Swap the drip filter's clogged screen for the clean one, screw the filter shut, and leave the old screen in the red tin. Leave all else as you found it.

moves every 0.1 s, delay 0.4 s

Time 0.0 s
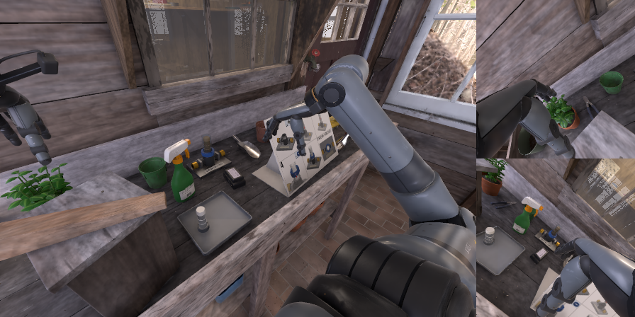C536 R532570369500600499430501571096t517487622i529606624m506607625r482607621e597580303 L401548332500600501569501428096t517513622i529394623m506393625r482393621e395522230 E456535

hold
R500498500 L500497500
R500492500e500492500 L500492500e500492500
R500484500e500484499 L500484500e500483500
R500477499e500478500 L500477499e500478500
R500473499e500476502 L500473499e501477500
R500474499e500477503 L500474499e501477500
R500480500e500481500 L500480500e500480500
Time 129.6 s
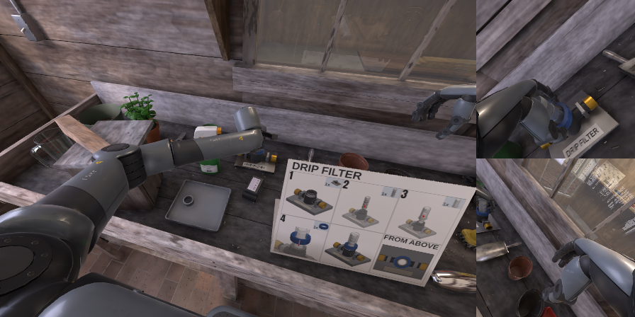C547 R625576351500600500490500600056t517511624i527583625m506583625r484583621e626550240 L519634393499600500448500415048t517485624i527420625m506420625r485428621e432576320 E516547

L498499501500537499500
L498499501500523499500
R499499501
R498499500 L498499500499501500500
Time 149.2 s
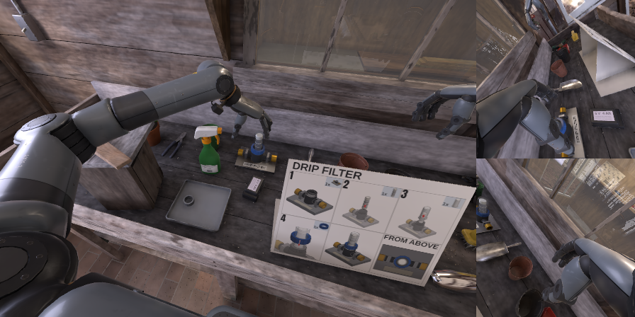C547 R625576351500600500490500600056t517511624i527583625m506583625r484583621e626550241 L507600368500600501401500488092t517507623i529399625m506399624r483399621e411559316 E516547

hold
hold
hold
hold
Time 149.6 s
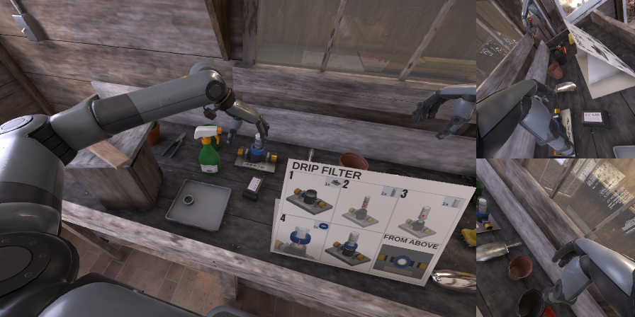C547 R625576351500600500490500600056t517511624i527583625m506583625r484583621e626550240 L506600366500600500401500488092t517507623i529399625m506399624r483399621e408559314 E516547

hold
hold
hold
hold
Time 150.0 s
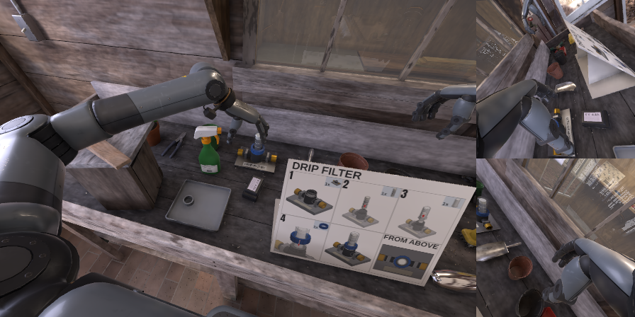C547 R625576351500600500490500600056t517511624i527583625m506583625r484583621e626550241 L506600366500600500401500488092t517507623i529399625m506399624r483399621e409559314 E516547

hold
hold
hold
hold
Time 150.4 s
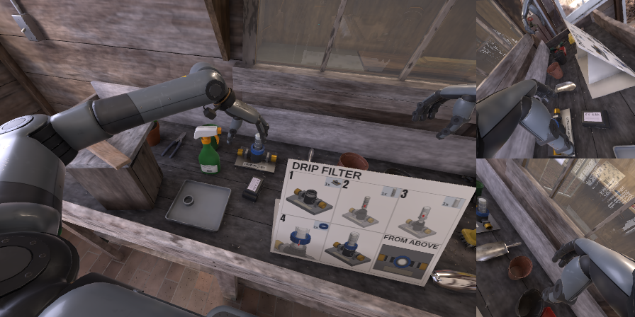C547 R625576351500600500490500600056t517511624i527583625m506583625r484583621e626550241 L506600366500600500401500488092t517507623i529399625m506399624r483399621e409559314 E516547

hold
hold
hold
hold
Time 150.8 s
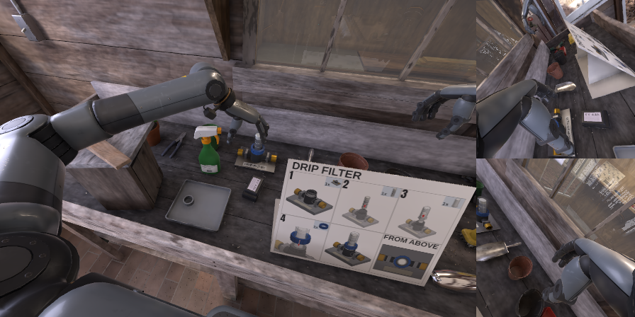C547 R625576351500600500490500600056t517511624i527583625m506583625r484583621e626550241 L506600366500600500401500488092t517507623i529399625m506399624r483399621e409559314 E516547

done
